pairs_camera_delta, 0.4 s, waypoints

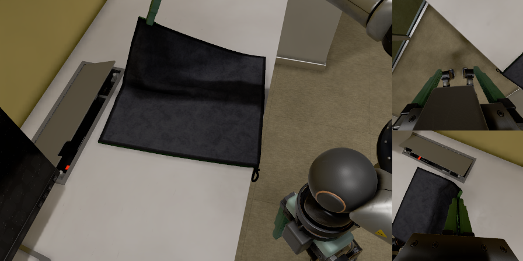R -118 -289 1013, -36 71 61, -13 -69 72, 3. L 153 190 591, 0 61 79, -50 -68 53, 80. Camera 798, 0 -61 -79

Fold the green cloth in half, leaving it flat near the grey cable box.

R: position x=-14 y=-28 z=+60 rotation rx=-5.1 ry=+0.4 rz=+16.3 grip=+2
